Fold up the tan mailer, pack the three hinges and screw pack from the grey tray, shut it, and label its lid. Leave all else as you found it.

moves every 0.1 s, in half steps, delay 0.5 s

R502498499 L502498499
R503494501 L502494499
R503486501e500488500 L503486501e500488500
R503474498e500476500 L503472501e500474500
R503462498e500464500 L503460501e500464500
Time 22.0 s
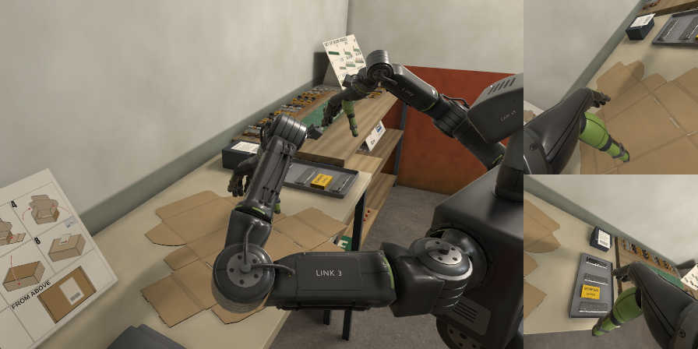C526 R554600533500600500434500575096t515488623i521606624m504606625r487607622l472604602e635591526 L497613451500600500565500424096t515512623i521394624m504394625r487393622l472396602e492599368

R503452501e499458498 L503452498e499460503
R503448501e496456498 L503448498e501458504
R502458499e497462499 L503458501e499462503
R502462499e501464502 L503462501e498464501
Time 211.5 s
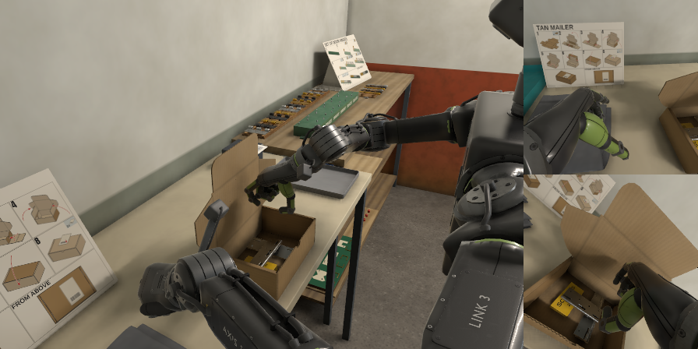C526 R502620449488599504407487535029t516516607i516577607m506544574r490540566l478539560e572593502 L465616380514582556597500477069t515510624i515396624m506457580r490460575l479463570e529570287

Lr500500498l500500499
Lr500500498
hold
hold
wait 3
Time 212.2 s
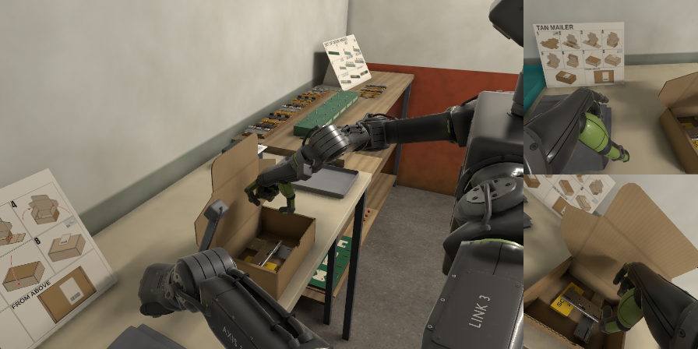C526 R502620449488599504407487535029t516516607i516577607m506544574r490540566l478539560e572593502 L465616380514582556597500477071t515512623i515395624m506456574r490460568l479461561e529570287

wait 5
R503456501504504496500t501505499i501495500 L499484538516504496500t500485502i500509502
R502412499509508491500 L494470579536508491500t500482498i500512501
R501384497512510488500t501505500i501495501e447412475 L492464600546510489500t500484495i500513500e455530540
R497378499513510487500t500503500i500496500e452370479 L491464603547510488500t500488488i500511493
R487376502512510488500e468344480 L493466589541508489500t501490485i500513484e473524527
R473384509508508489500t500502500e483346475 L497474566531504491500t502488489i501511484e473532536
R447402515505504491500e494368470 L500482536516502496500t501488494i501509490e486524521
R428432522500502496500t501500500i500498500l501500499e498404465 L504498513t500493498i501507497
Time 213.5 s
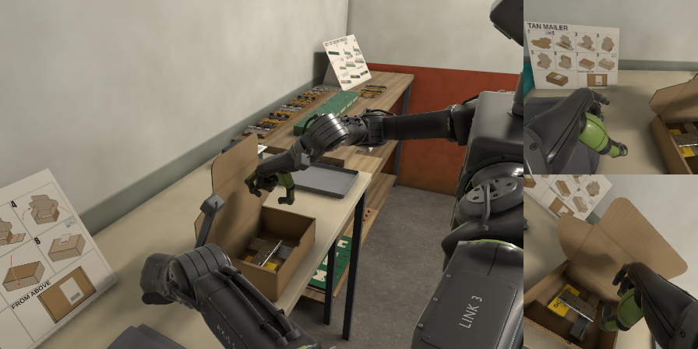C526 R502611449491599507408489537024t516520606i517573607m506544574r490540566l478539560e568587500 L465612388518573565596500474055t515500624i515404626m506456574r490460567l479461560e526573290

R429466528t501502499i501496499m500500498r500500498l501501498e495452471 L503496501t500496498i501507498m500500499r500499498l500500499
R444496528498500501500t500501500i500499500m500499500r501500500l501500500 Lt500500499i500504500m500501500r500500499l500499500
R470508520i500502500m500500501r500500501l500500501 Li500502500
Rm500500501r500500501l500500501 Lt500500501m500500501
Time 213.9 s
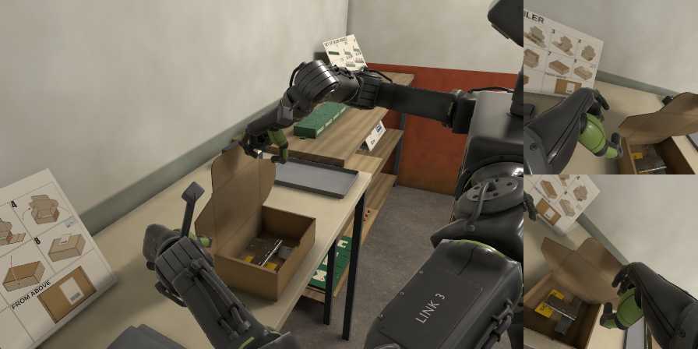C526 R498586450501599517410494543019t516523606i517570607m506544574r490540566l478539560e561557496 L463605408528549583595500468030t516484609i515421611m506456574r490460567l479461560e518580299

Lt501497499i501505498m500500499l500500499
Lt501490497i502511496m500500497r500500497l500500497
Lt501500500i500499500m500500501r500499500l500501500
Lt500503501m500500502r500500501
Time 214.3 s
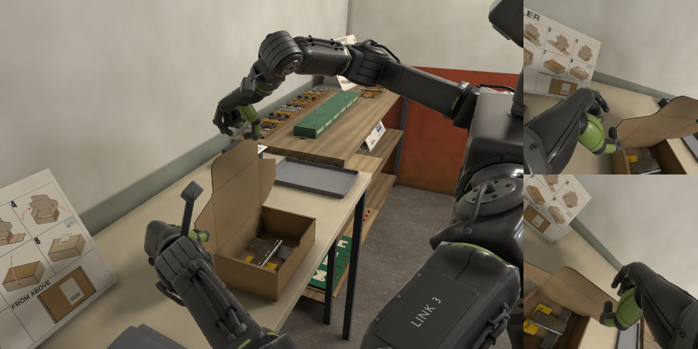C526 R484578455505599516410497544015t517525606i517567607m506543573r490540565l479539559e560544490 L463605409529547583595500467018t516476606i517430607m506456574r490460565l479461559e517581300

R504506503t500505500i500496500 Li499494502r500500502
R506518504499500498500
R508526503i500496500
R508528503501500497500t501502500i501496500
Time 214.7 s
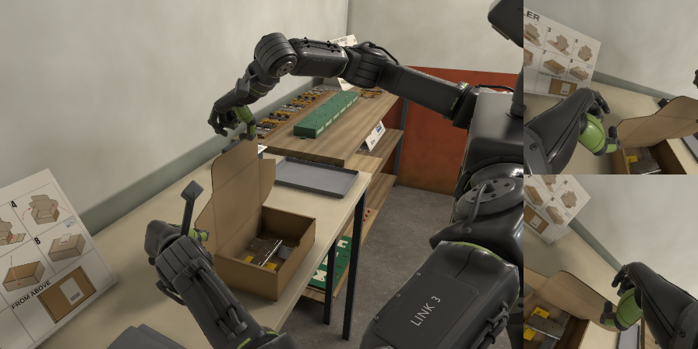C526 R483578456504599516410497544017t517525606i517570607m506543574r490540566l479539560e559545490 L463605409529547583595500467012t517473605i518435606m506457573r490460565l479460559e517581300

R508528503501498497500
R508528503499498498500t500501500
R508520503499500498500t500499499
R505508502t500504498i500495498m500500498r500500498l500500498
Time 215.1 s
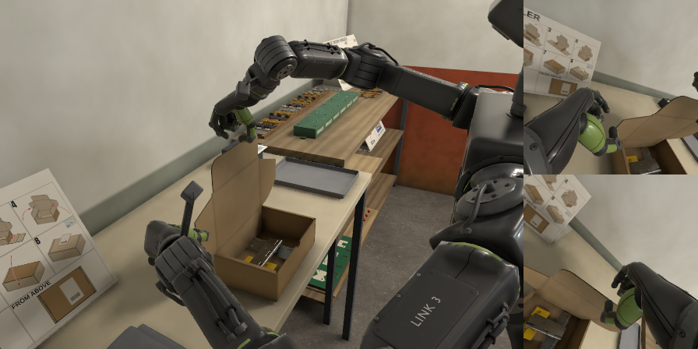C526 R483580456505599516410497544012t517528606i517567607m506543574r490540566l479539560e559546490 L463605409529547583595500467017t517476606i517431607m506457575r490460566l478461560e517581300

Rt501508497i501492497m500500497r500500497l501500497
Ri501492497m500500497r500500497
Rt500498502i499504502m500500503r500500502l500500502
Rt500495502i500499503m500500505
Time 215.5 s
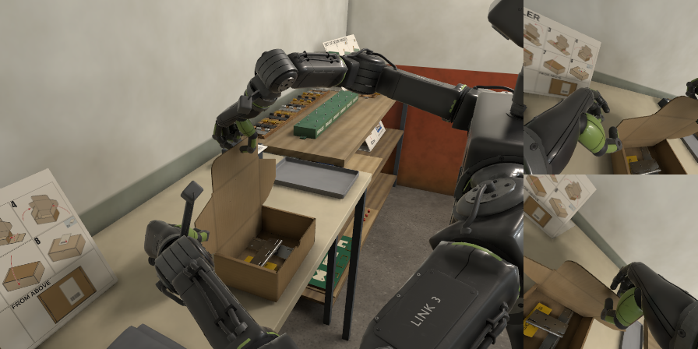C526 R484587457507598516410499543008t518530606i518563607m506543574r490540566l479539560e559550492 L463605409529547583595500467017t517476606i517431607m506457575r490460566l478461560e517581300

R504500500t499495502
hold
Ri500495500
Ri500497500
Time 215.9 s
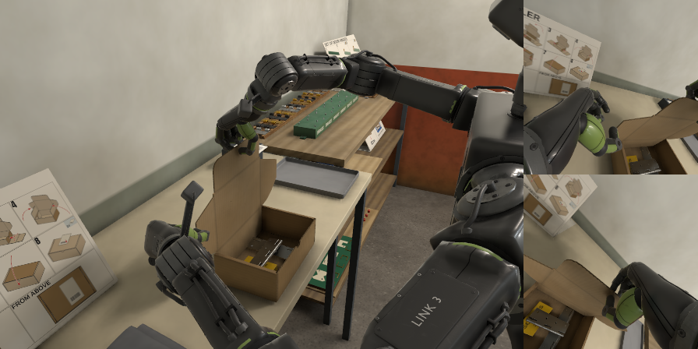C526 R484588457507598516410499544000t518536604i519556605m506543569r490540563l479539557e559550492 L463605409529547583595500467017t517476606i517431607m506457575r490460566l478461560e517581300

Rt501505498i501497498m500501502r500500499l500500499
Rt501510496i502493495m500501499r500500497l501500497
Rt502515493i503488492m500500497
Rt501513494i502488493m500500497r500500497l501501497
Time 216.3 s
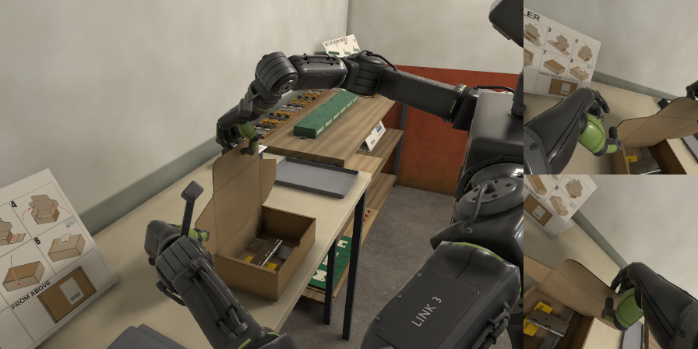C526 R484588457507598516410499544003t517531606i519556608m507543571r490540566l478539560e559550492 L463605409529547583595500467017t517476606i517431607m506457575r490460566l478461560e517581300

Rt502513494i502488493m500500497r500500497l501500497
Rm500500497r500500497l500500498
Rt502513493m500500497r500500497l500500498e495518498
Rm500500497r500500497l500500498e492532497
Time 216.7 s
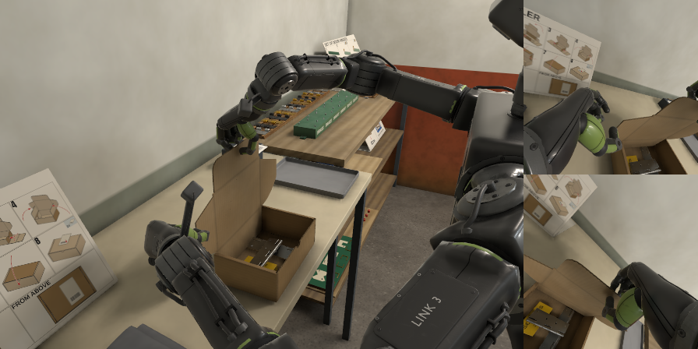C526 R484588457507598516410499544000t518535605i520552606m507544571r490540565l479539559e559550492 L463605409529547583595500467017t517476606i517431607m506457575r490460566l478461560e517581300

R505502502502500504500
R511502499506500513500m500501498r500501498l500501498
R514504497511500522500
R516504496512500525500
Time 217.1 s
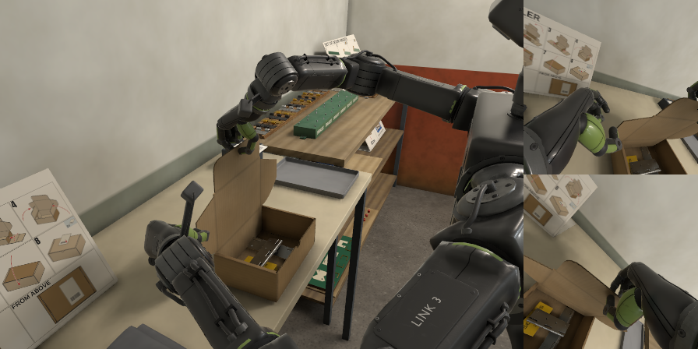C526 R484588457507598516410499544000t518537605i519551607m507544567r490540561l479539555e559550492 L463605409529547583595500467017t517476606i517431607m506457575r490460566l478461560e517581300

R516504496513500527500i503487491r499501499l500501499
R514506497513500527500
R514508497513502527500e503504505
R517510498513502527500r500501499e502504504
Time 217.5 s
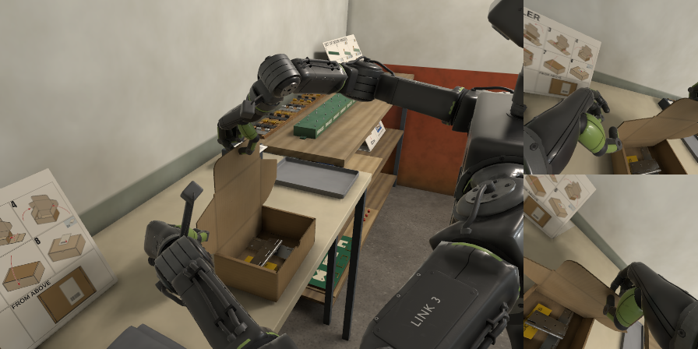C526 R485588456503598518410494543000t517537605i519551607m507544564r490540558l479540553e559554493 L463605409529547583595500467017t517476606i517431607m506457575r490460566l478461560e517581300

R519512497513500527500e502508504
R519514497514500524500e500508500
R519516497514500524500
R519516497513500527500
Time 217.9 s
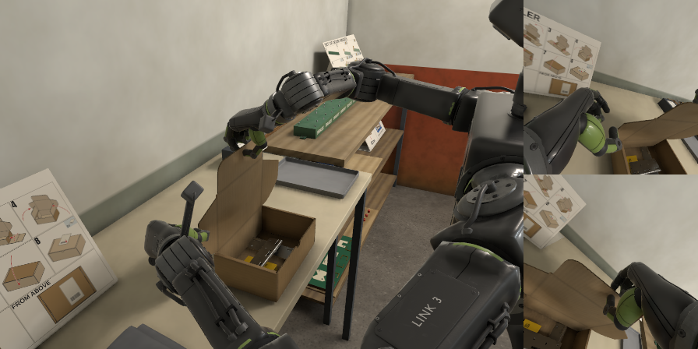C526 R487588455483595527413472542000t517537605i519551607m507545563r490541557l478541551e561555496 L463605409529547583595500467017t517476606i517431607m506457575r490460566l478461560e517581300

R519520497513500527500
R519524497515500526500t502511495r500501499
R519526497515500526500e489530487
R519530497515500526500t502509497
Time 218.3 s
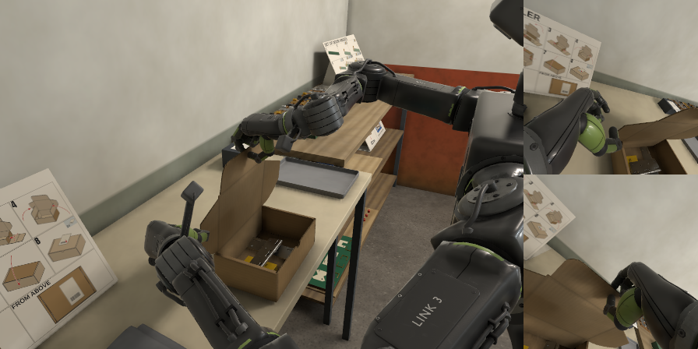C526 R489588454465586536421452538000t517538604i519552607m507545563r490542556l478541551e562556497 L463605409529547583595500467017t517476606i517431607m506457575r490460566l478461560e517581300

R515532499513500522500t502510496
R508534503511500517500
R501536497506498513500e495546494 Le504500498
R498538492504494509500e513620505
